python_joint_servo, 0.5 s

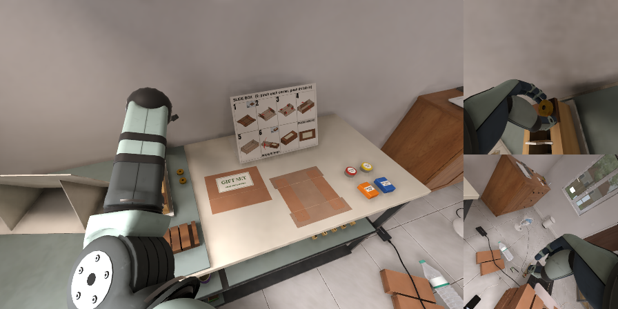R joints 123 19 0 62 15 -15 -3, 688 -418 215, 9 -5 -99, 89 -44 10, 6, tips 13 26 105, 13 52 106, 5 37 62, -8 34 55. L joints 118 43 -38 63 9 -20 38, 370 753 116, -1 1 -100, 3 -100 -1, 35, tips 12 -15 105, 20 -63 105, 5 -63 105, -8 -34 55. Torso joints 747. Base. Head 42 45. Camera 115 56 683, 52 48 -71, 68 -74 0
right.servo_j([2.142, 0.327, -0.002, 1.078, 0.262, -0.268, -0.057])
right.gripper.move(0.006)
right.move_thumb(0.013, 0.026, 0.105)
right.move_index(0.013, 0.052, 0.106)
right.move_middle(0.005, 0.037, 0.062)
right.move_ring(-0.008, 0.034, 0.055)
left.servo_j([2.060, 0.748, -0.657, 1.093, 0.152, -0.344, 0.660])
left.gripper.move(0.035)
left.move_thumb(0.012, -0.015, 0.105)
left.move_index(0.020, -0.063, 0.105)
left.move_middle(0.005, -0.063, 0.105)
left.move_ring(-0.008, -0.034, 0.055)
torso.move(0.747)
base.move(0.000, 0.000, 0.000)
head.move(0.741, 0.783)

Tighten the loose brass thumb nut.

right.servo_j([2.135, 0.327, -0.002, 1.069, 0.260, -0.272, -0.058])
right.move_thumb(0.012, 0.025, 0.104)
right.move_index(0.013, 0.053, 0.105)
left.servo_j([2.114, 0.722, -0.674, 1.182, 0.163, -0.312, 0.655])
left.move_index(0.020, -0.062, 0.106)
left.move_ring(-0.009, -0.034, 0.055)
head.move(0.739, 0.784)
